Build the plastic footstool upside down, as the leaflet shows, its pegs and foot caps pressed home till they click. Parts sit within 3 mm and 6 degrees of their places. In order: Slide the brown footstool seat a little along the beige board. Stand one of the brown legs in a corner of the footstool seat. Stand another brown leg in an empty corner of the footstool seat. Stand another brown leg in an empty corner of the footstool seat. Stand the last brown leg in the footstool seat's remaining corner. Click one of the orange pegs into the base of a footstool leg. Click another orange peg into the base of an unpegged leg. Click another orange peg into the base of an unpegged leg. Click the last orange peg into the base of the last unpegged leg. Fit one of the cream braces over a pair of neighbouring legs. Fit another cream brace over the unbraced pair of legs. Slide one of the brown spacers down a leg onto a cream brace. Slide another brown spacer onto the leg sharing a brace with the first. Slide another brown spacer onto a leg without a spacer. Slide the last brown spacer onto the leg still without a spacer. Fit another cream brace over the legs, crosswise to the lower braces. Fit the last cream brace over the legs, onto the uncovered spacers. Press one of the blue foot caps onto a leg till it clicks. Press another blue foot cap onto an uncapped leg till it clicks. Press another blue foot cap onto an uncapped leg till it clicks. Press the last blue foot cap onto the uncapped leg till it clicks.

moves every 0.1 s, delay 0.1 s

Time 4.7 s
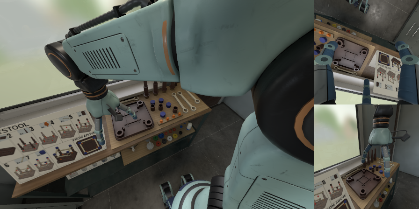C549 R453588309499600500404499471142t500418647i571541647m429541647e530510269

hold
R500497500
R500489501e500490500
R500480501e500480499
R499475502501500500500e500475499
R499476502e500475499
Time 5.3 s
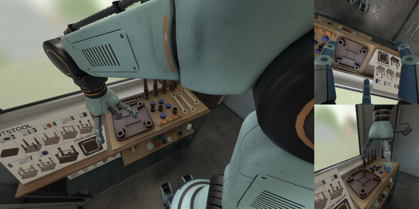C549 R453586310499600501404499471142t500418647i571541647m429541647e529509269

R500478500e499475499
R501483500e499475500
R501491499499500500500e497478500
R500498499
R500503499499500500500
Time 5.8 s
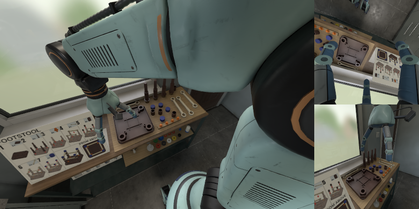C549 R453589311499600501404499471142t500418647i571541647m429541647e529508269

hold
hold
hold
B502499501
B508494506
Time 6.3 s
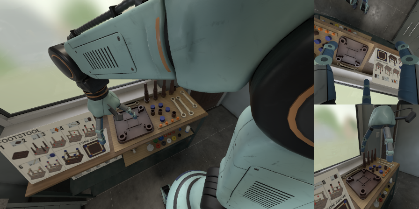C549 R453589311499600500404499471142t500418647i571541647m429541647e529508270

B518486513
B528479520
B535474525
R500500503 B540471528
B539471528
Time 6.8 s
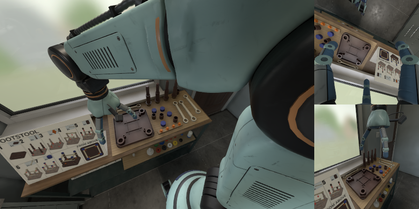C549 R453589311499600500404499471142t500418647i571541647m429541647e528508270

B536473526
B529478521
B521484515
B511492508
hold
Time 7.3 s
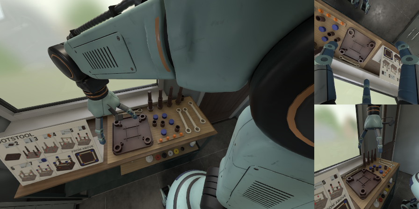C549 R453589310499600500404499471142t500418647i571541647m429541647e528509269

hold
hold
hold
hold
hold
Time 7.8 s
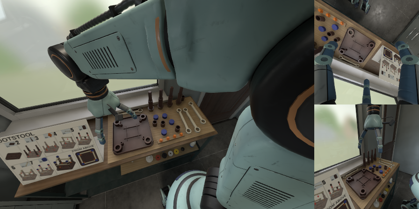C549 R453589311499600500404499471142t500418647i571541647m429541647e528508270

hold
hold
hold
R500500501500501500500
R500500502500504500500
R499501504500509499500
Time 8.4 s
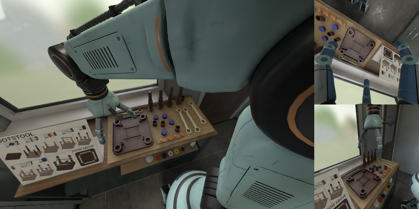C549 R453589311499600500404499472142t500418647i571541647m429541647e528508270

R498506510500514499500
R497514517500517499500
R497522522500518499500
R496528526501518499500
R495532528501519499500
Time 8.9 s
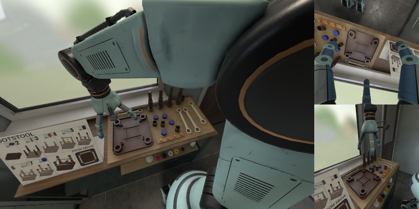C549 R452596319501600500400501500142t500418647i571541647m429541647e521511276

R495533530500519499500
R496534530500519499500
R496534529501518499500
R495535528501518499500
R495533527500518499500
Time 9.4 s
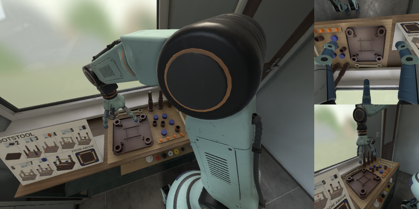C549 R449615335504600498407504536142t500418647i571541647m429541647e509520289

R496533528500518499500
R496533529500519500500
R496532528500519500500
R496533529500518499500
R495533529501518499500
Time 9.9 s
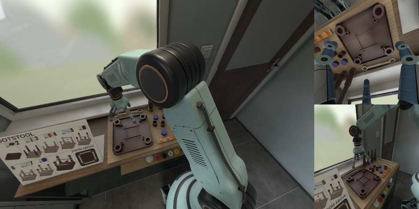C549 R447633351505600495425506566142t500418647i571541647m429541647e500533303

R495534529500519500500
R496535529500519500500
R496535527500518500500
R496535523500518500500
R497534519500517500500
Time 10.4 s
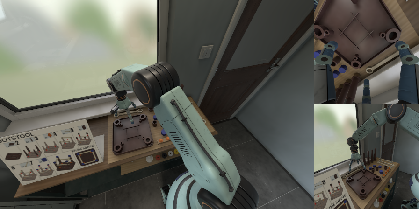C549 R444652366504600493453508588142t500418647i571541647m429541647e494551316

R499528512500514500500
R500519505500510500500
R499509501500505500500
hold
hold
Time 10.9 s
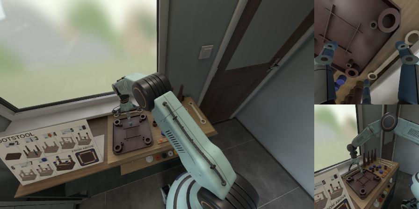C549 R443663370503600491471510595142t500418647i571541647m429541647e492558320

hold
R499513501501500501500
R498526502
R499525501
R500516498
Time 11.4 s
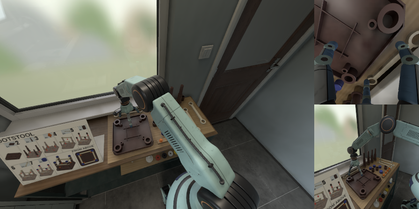C549 R443671371502600492471509595142t500418647i571541647m429541647e491563321

R502507492
R504503486
R505500485
R505499483
R506499483i500495501
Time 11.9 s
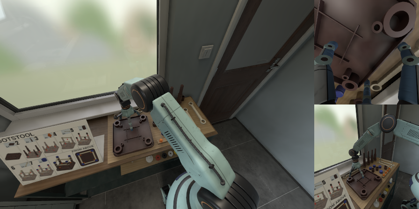C549 R445673365502600492471508595142t500418647i571545646m429543646e491558319

R505498485i499494501
R502491494i499494501m499498500
R499484503i499494501m499497500
R499488504i500495501m500498500
Ri500500501m501500500
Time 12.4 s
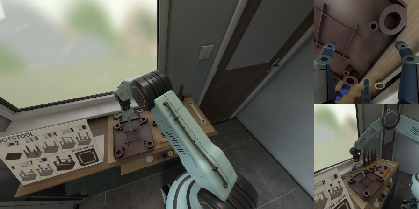C549 R445669362502600492471508595142t500418647i571538647m429540647e492554317

Ri500502500m500501500
Ri500503500
R498499502500500499500
R485499514501502496500
R472500526502503493500
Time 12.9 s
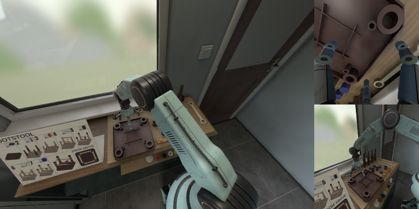C549 R443668365505600492472509596142t500418647i571541647m429541646e490558318

R470501528502504492500
R474501524502504493500
R478501521502503494500
R487506513
R496512505
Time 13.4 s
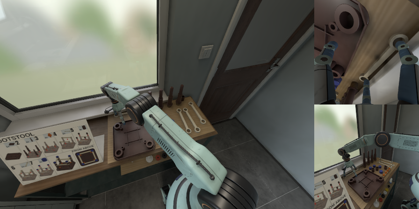C549 R431669377516599494479509597142t500418647i571541647m429541646e481586321

R500513502
R500512500500500500500
R500508499
R500503497
R502500492
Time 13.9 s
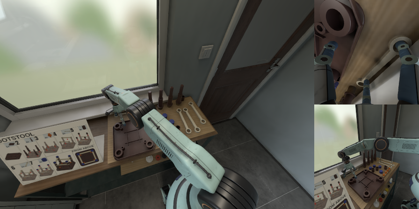C549 R431674376516599494479509597142t500418647i571541647m429541646e480589321

R504499487
R505499485
R505500485
R505500485
R504499487
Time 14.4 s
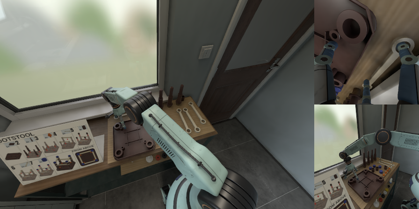C549 R433674369516599494479509597142t500418647i571541647m429541646e481576319

R502498494
R499495501
R499488503
R501481503500500501500
R508485508499499505500
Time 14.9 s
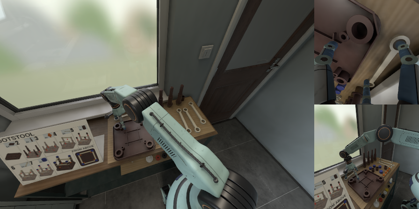C549 R433669368515599494479509597142t500418647i571541647m429541646e482572318

R516493515497498509500
R520497519497497511500
R520498519497497512500
R519498518497497512500
R518498517497497511500
